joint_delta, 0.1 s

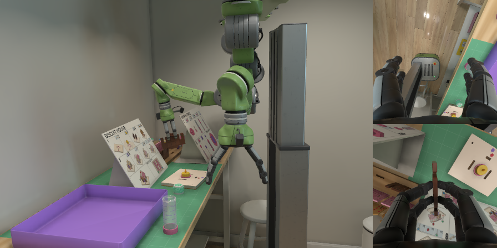R joints 3 -32 71 66 109 152 10, 390 -245 176, -16 -12 -98, -20 98 -9, 2, tips 18 -8 145, 18 10 146, -18 10 146, -18 -8 146. L joints 80 -46 80 76 124 143 -136, 131 494 209, 0 0 -100, 100 1 0, 126, tips 18 74 147, 18 -74 147, -18 -74 147, -18 74 147. Torso joints 839. Base. Camera 202 1328 496, 7 -98 -16, -100 -7 -3

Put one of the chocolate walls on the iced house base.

R434452441612533496671498t500519489i500469481m500469481r500530482 L500503495503499501498500 B500500500
